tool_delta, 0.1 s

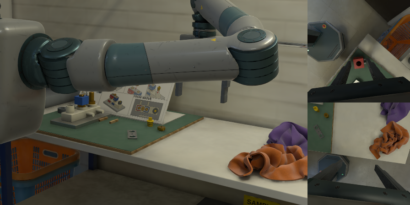R 142 275 1298, 0 100 0, 86 0 -51, 128. L -444 451 1669, 0 100 0, -30 0 95, 62. Base. Camera 495, 1 23 97, 100 -4 0

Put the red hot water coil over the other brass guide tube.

R500500500500500500500 L500500501500500500460 B500500500
